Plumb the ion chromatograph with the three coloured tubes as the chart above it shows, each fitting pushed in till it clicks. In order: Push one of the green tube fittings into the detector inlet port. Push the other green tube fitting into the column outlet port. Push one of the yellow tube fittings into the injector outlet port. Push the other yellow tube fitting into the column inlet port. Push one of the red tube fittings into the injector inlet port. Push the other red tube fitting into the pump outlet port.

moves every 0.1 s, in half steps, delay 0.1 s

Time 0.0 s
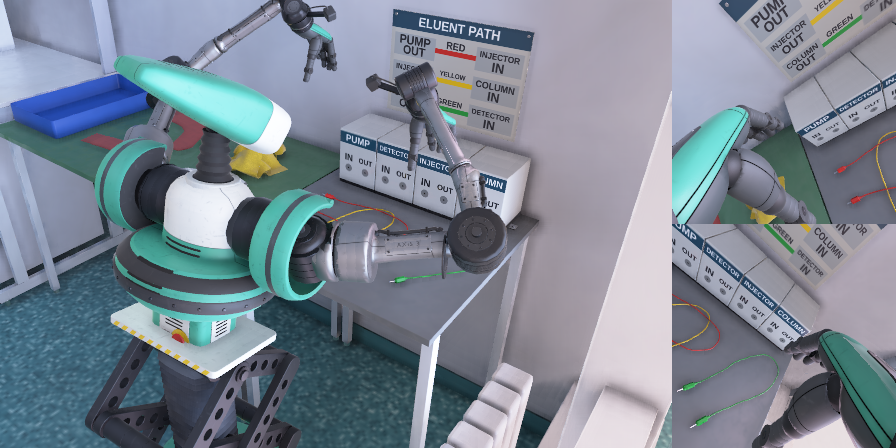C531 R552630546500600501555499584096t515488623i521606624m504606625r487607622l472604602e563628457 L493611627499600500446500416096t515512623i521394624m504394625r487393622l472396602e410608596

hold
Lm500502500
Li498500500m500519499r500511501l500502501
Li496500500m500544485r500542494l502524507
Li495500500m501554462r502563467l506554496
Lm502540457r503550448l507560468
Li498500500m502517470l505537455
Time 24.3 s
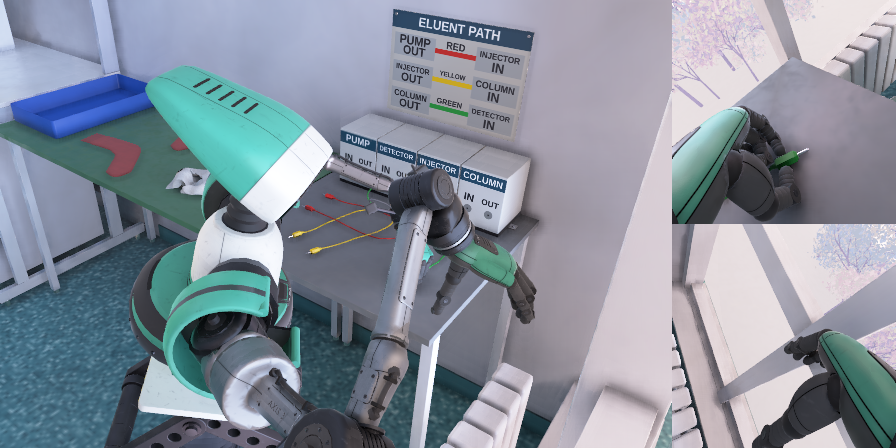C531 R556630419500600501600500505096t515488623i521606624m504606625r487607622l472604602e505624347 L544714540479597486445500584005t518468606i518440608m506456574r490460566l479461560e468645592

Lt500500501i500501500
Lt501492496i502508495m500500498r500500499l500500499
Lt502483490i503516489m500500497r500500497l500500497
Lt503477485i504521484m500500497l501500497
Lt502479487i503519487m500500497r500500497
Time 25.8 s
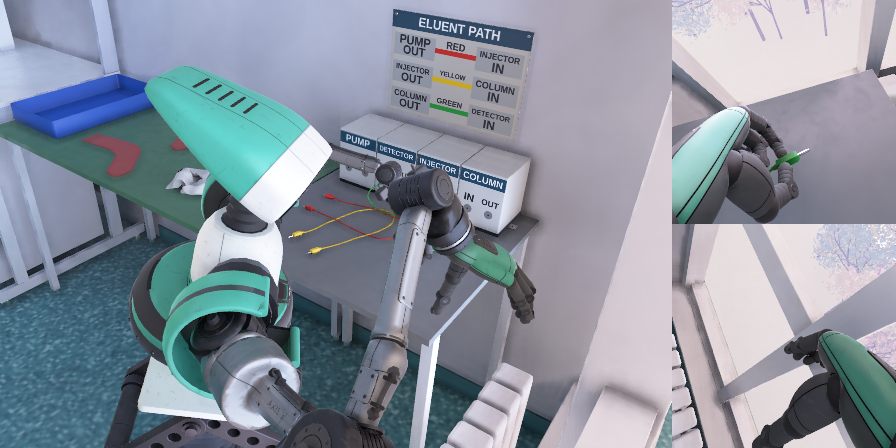C531 R556630419500600501600500505096t515488623i521606624m504606625r487607622l472604602e505624347 L550700544481596479406489533000t518465606i519444608m507456564r490459557l478460552e458639592

L538496534500426513500
L538500534498426514500r500498499
L538500534496426513500
L540502533496426513500
L538502534495424512500
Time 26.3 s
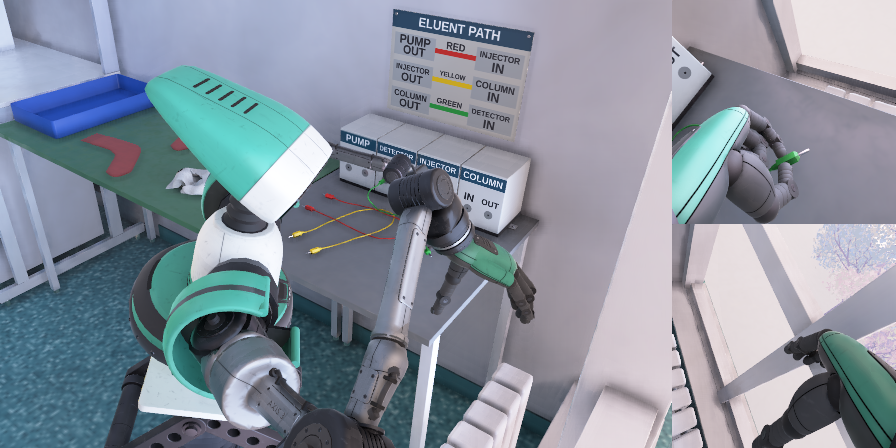C531 R556630419500600501600500505096t515488623i521606624m504606625r487607622l472604602e505624347 L560699553488594467408477468000t518465606i519444608m507455562r490457556l478459551e464642592

L537502532493424513500e546512497
L538500534492426511500
L538498534491426509500
L535504532489426508500
L535502532487426505500
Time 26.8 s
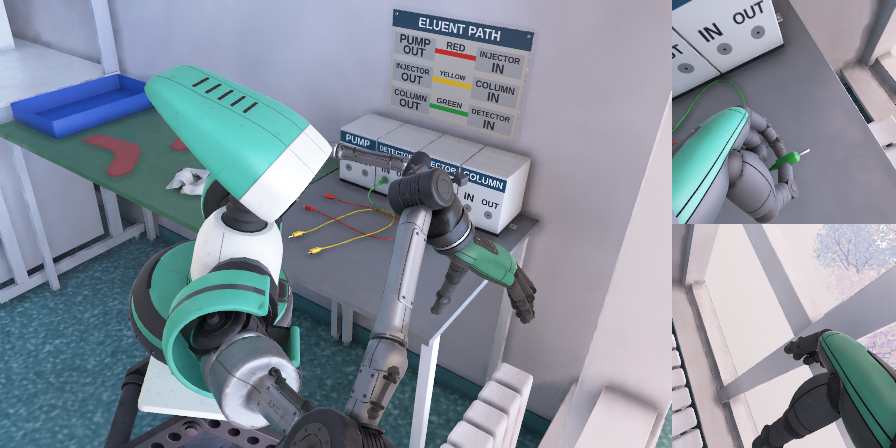C531 R556630419500600501600500505096t515488623i521606624m504606625r487607622l472604602e505624347 L571699562505591458451465420000t518465606i519444608m507455562r490457556l478459551e475645590

L535502532488426504500
L535502532488426502500
L536500531487426500500
L536500531488426499500
L536500531489426497500
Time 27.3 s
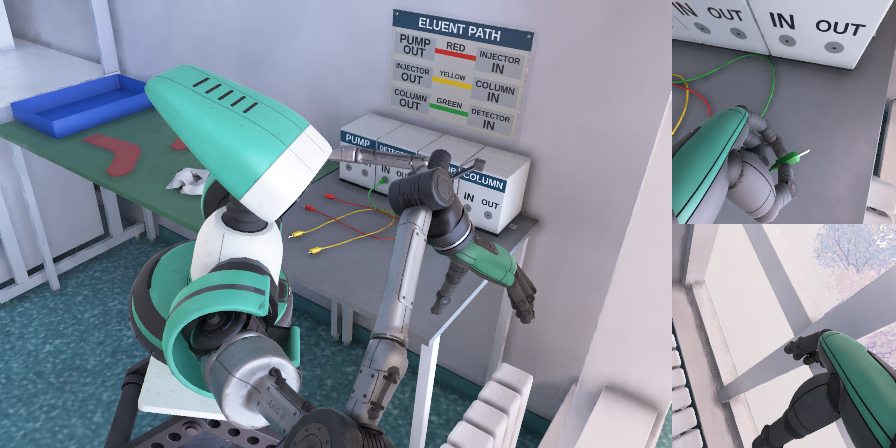C531 R556630419500600501600500505096t515488623i521606624m504606625r487607622l472604602e505624347 L581699571532586459512454412000t518465606i519444608m507455562r490457556l478459551e486649587

L535502529488426495500e540504481
L534502527490428494500
L533500524492434493500
L525500518495450494500
L518500513495468496500
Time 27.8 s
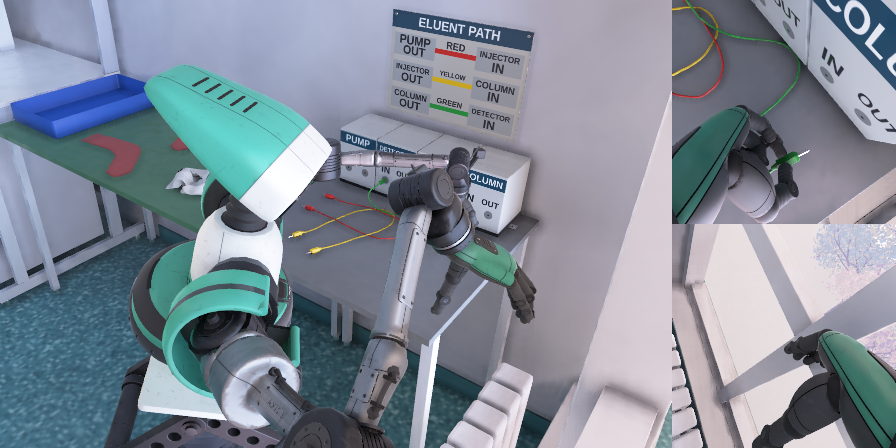C531 R556630419500600501600500505096t515488623i521606624m504606625r487607622l472604602e505624347 L592699579556581481559445441000t518465606i519444608m507455562r490457556l478459551e497651582

L511498508498484496500
hold
hold
hold
L510500511500502500500
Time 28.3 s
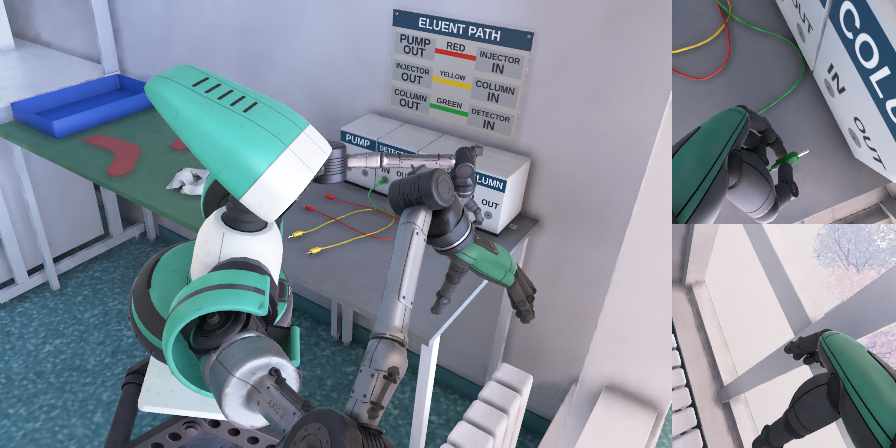C531 R556630419500600501600500505096t515488623i521606624m504606625r487607622l472604602e505624347 L595699581560579488566442452000t518465606i519444608m507455562r490457556l478459551e499652580

L523498522500506500500
L533498533500506500500
L537498537500506500500t503478486i506522482
L530498532
L521498523
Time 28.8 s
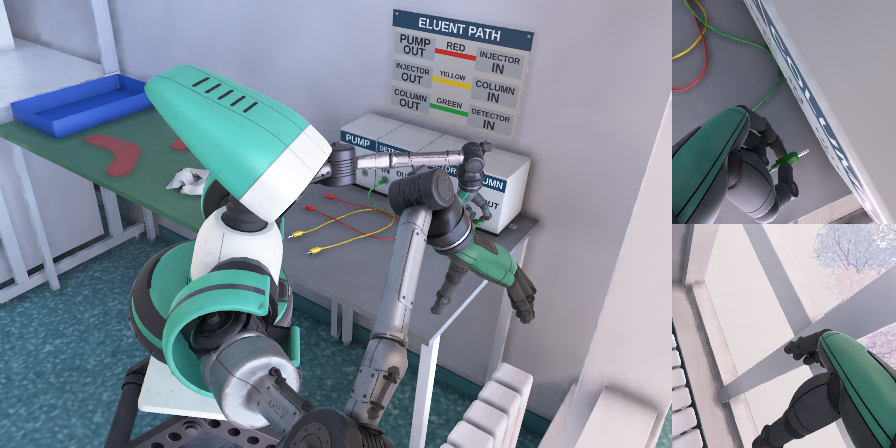C531 R556630419500600501600500505096t515488623i521606624m504606625r487607622l472604602e505624347 L602699588559579485564442449000t518465606i518444608m507455562r490457556l478459551e505651577

L511498517
L508498511
L505498509502500499500
hold
hold
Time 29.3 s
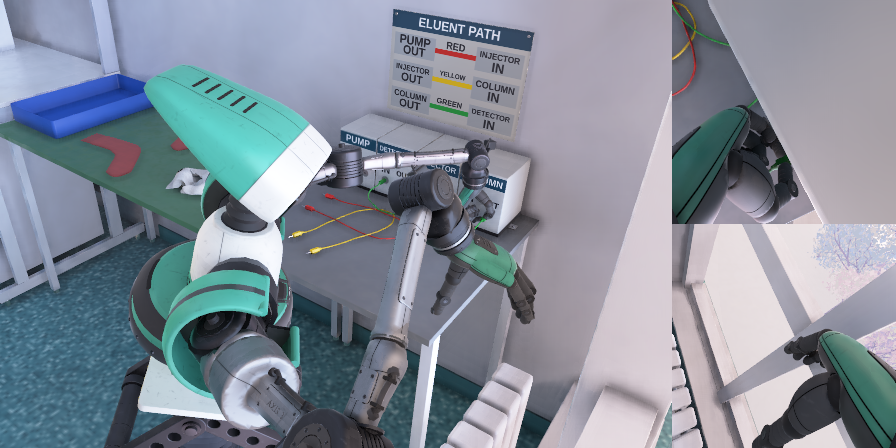C531 R556630418500600501600500505096t515488623i521606624m504606625r487607622l472604602e505624347 L604699591559579485564443449000t518465606i518444608m507455562r490457556l478459551e509651574

hold
L505496509500498500500
L509496513498496501500
L513496516498496501500
L511496517500496500500
L512496519500496500500
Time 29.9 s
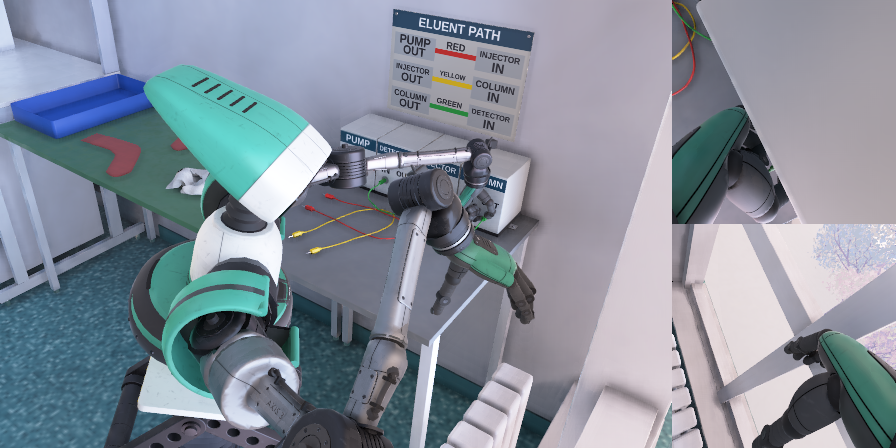C531 R555630418500600501600500505096t515488623i521606624m504606625r487607622l472604602e505624347 L605699592558580485565443450000t517464606i518443608m507455562r490457556l478459551e511650571

L512496519498496501500
L511498517
L510498515
hold
hold
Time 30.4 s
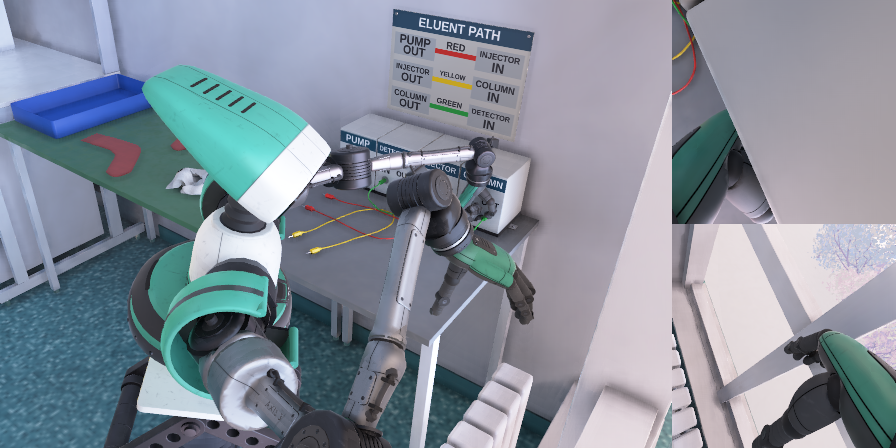C531 R555630418500600501600499505096t515488623i521606624m504606625r487607622l472604602e505624347 L606699594558580485567443452000t514464605i518443609m507455562r490457556l478459551e514650569

L508496511498494501500
L506496508496490502500
L505498506503492496500
L505500506508498494500
L502500508506510495500
